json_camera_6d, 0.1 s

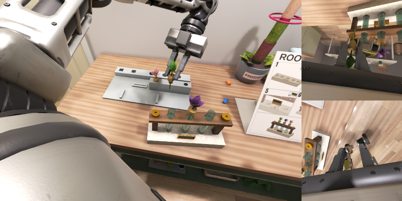R 319 99 245, 0 65 76, 51 65 -56, 36. L 67 -82 417, -38 90 19, 83 43 -36, 20. Base. Head 40 49. Camera 480, 0 -66 -76
{"right": {"position": [0.319, 0.099, 0.245], "rotation": [0.862, -0.382, 0.334, 0.507, 0.652, -0.563], "gripper": 0.036}, "left": {"position": [0.067, -0.082, 0.417], "rotation": [0.409, -0.017, 0.913, 0.829, 0.425, -0.363], "gripper": 0.020}, "base": [0.000, 0.000, 0.000], "head": [0.697, 0.856]}

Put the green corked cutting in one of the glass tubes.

{"right": {"position": [0.319, 0.099, 0.244], "rotation": [0.862, -0.382, 0.334, 0.507, 0.652, -0.563], "gripper": 0.036}, "left": {"position": [0.064, -0.069, 0.391], "rotation": [0.194, -0.090, 0.977, 0.964, 0.205, -0.172], "gripper": 0.019}, "base": [0.000, 0.000, 0.000], "head": [0.697, 0.856]}
